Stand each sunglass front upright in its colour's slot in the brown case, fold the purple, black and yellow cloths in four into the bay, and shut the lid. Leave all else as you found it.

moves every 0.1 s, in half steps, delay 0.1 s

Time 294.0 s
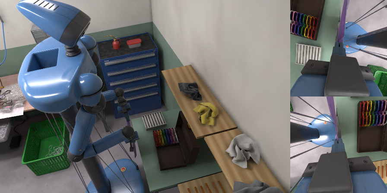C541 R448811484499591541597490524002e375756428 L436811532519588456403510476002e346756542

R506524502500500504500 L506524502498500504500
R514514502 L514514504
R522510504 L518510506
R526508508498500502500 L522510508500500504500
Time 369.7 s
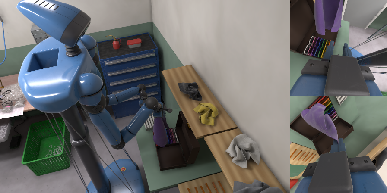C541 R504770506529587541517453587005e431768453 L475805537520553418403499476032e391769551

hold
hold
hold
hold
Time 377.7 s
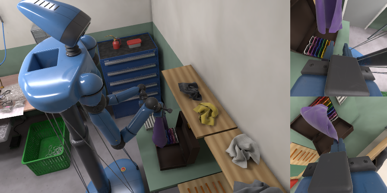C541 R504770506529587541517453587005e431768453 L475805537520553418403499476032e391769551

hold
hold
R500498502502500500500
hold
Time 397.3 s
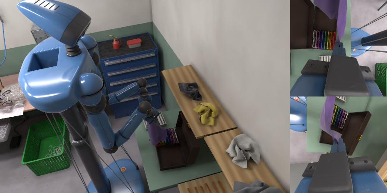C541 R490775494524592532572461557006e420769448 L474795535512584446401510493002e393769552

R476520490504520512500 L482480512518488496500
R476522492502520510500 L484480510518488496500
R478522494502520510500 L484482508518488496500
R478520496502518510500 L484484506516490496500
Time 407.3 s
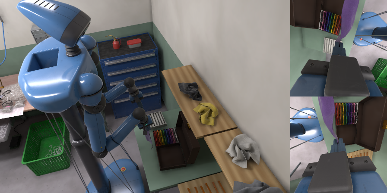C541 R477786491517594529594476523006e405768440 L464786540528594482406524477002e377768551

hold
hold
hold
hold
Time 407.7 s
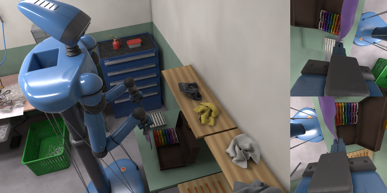C541 R477786491517594529594476523006e405768440 L464786540528594482406524477002e377768551

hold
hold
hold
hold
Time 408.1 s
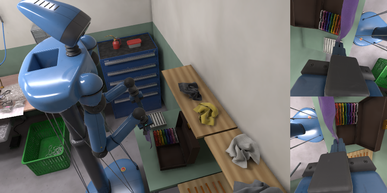C541 R477786491516594529594476524006e405768440 L465786540528594482406524477002e377768551

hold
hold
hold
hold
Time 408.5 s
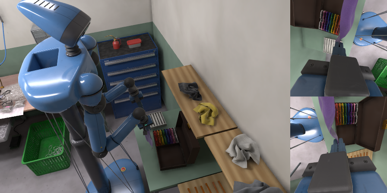C541 R477786491517594529594476523006e405768440 L464786540528594482406524477002e377768551

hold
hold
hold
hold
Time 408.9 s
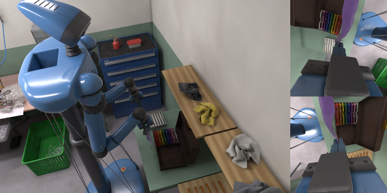C541 R477786491516594529594476523006e405768440 L464786540528594482406524477002e377768551

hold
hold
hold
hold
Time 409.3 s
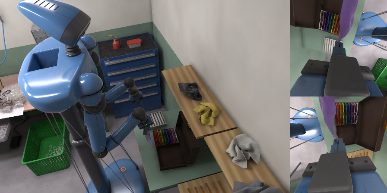C541 R477786491517594529594476523006e405768440 L465786540528594482406524477002e377768551

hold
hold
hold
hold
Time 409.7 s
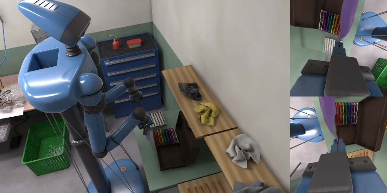C541 R477786491516594529594476523006e405768440 L464786540528594482406524477002e377768551

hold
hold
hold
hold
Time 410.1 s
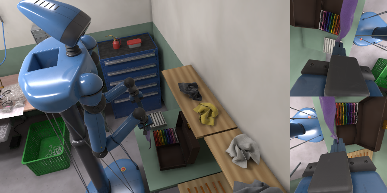C541 R477786491517594529594476523006e405768440 L465786540528594482406524477002e377768551

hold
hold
R502498500500502498500
hold
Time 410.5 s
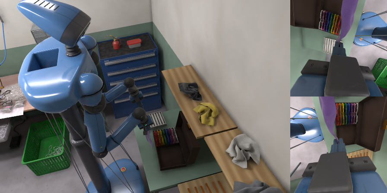C541 R477786491517594529594476523006e405768440 L464786540528594482406524477002e377768551

hold
R500500500
hold
hold
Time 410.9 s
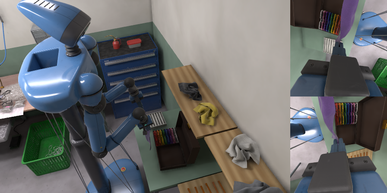C541 R477786491517594529594476523006e405768440 L464786540528594482406524477002e377768551

hold
hold
hold
hold
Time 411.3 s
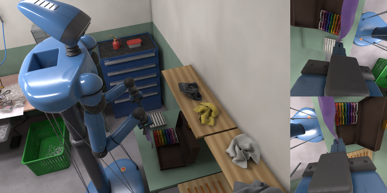C541 R477786491517594529594476523006e405768440 L465786540528594482406524477002e377768551

hold
hold
hold
hold
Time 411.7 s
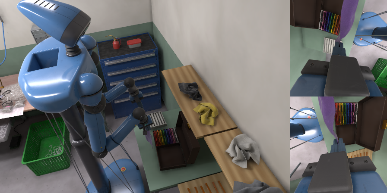C541 R477786491517594529594476523006e405768440 L464786540528594482406524477002e377768551

hold
hold
R488502496500500502500 L490504496
R478506494 L478508494500500502500
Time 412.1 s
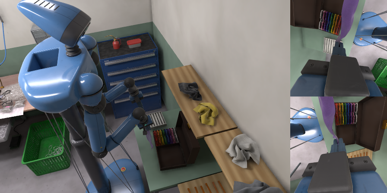C541 R477786491517594529594476523006e405768439 L464786540528594481406524477002e377768551

R472510492500500502500 L470508493
R466510491500500504500 L466510493498500502500
R462510491 L462512493498500504500
R460514491500500504500 L460514491
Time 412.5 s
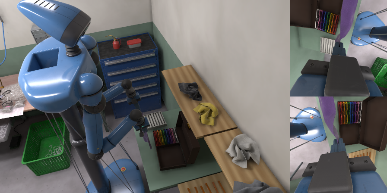C541 R469789489515595529595478523006e398766435 L456789538526595481405521477002e369766552

R460516489 L458516491500500504500
R458518489498498504500 L458516491500500504500
R456520489498498504500 L456518489498500504500
R456520489500500504500 L454522489498500504500
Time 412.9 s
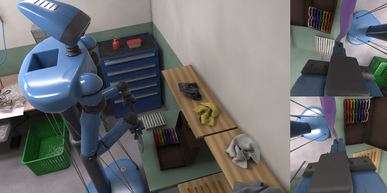C541 R461793487512595528595481524006e391764430 L448792536524595481405519477002e361764554

R456524487500500504500 L456524491498500504500
R458528489498500504500 L458528491498500504500
R464536491498500504500 L464536493500500504500
R474542492500500504500 L474542494500500504500
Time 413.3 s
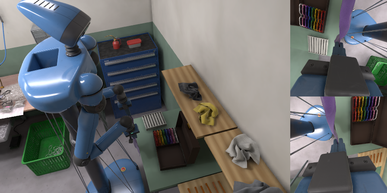C541 R450800484509596527596484524006e383758419 L438799533520596480404515477002e348758559

R486544496500500504500 L486544496498500504500
R494546498500500504500 L494546498498500504500
R498546498500500504500 L496546500
R500542498498500504500 L498542500500498504500
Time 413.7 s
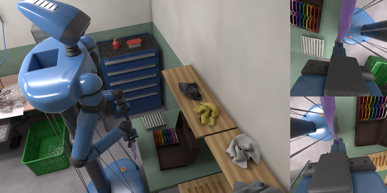C541 R448810483506596527596487524006e381757419 L436809533518596479404513477002e346757559

R500538500 L498538500
R500536500500502502500 L500536502498500502500
R500532500 L500532502
R502526500500500502500 L502524500500500502500
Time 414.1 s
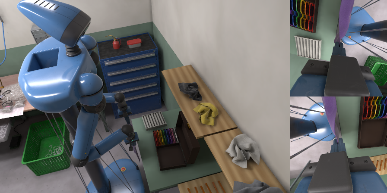C541 R448818483504596526597490523006e382757419 L435817533516596478403511476002e347757558

R510516502 L510516502500500504500
R520508506498500502500 L520510506
R526508506498500504500 L526508506498500504500
R530508507498500504500 L530508507
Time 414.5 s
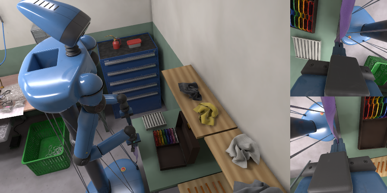C541 R452821484502597526597491524006e385760424 L439821534513597477403508476002e352760555

R532510507498500506500 L534510509500500504500
R536512509 L534512507500500506500
R538514509498500506500 L536514507500498506500
R540514509498500506500 L538514509498500506500
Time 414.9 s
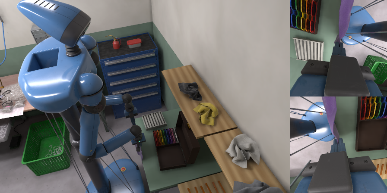C541 R460824486498597525597496524006e392764432 L447824536510597477403504476002e361764553

R540516509498500506500 L542516511498500506500
R540516509498500506500 L542516511498500506500
R540518509498500504500 L540518509500500506500
R540518509498500506500 L538518509500500506500
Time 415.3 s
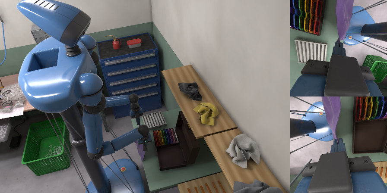C541 R469828488494597523597500524006e401767438 L456827538505597476403499476002e373767551

R538518509498500506500 L538518509498500506500
R536518509498500506500 L538518509498500506500
R536518509 L536518507
R534518507500500504500 L532518507500498504500
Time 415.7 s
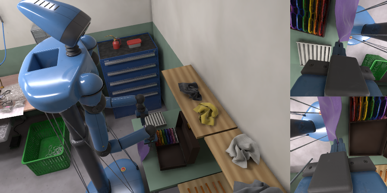C541 R476832490490597522597504524006e409769442 L463831540501597475403495477002e382769551

R530516507500500506500 L530516507498498506500
R528514508498500504500 L528514508498500504500
R524514506498500502500 L524514506500500504500
R520510504500500502500 L518512506
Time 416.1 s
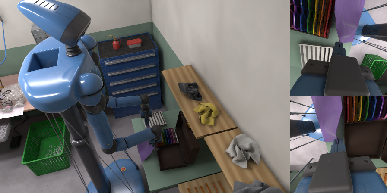C541 R483835492487597521597508524006e417769447 L470835541498597474403492476002e391769551

R510504502 L510504504
L504500500500500500500
hold
hold
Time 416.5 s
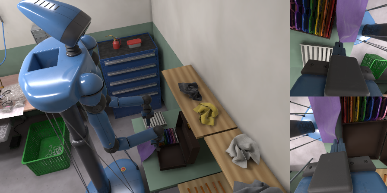C541 R485836492486597522597509524006e420769448 L472836542497597474403491476002e395769551

R500500500
hold
hold
hold
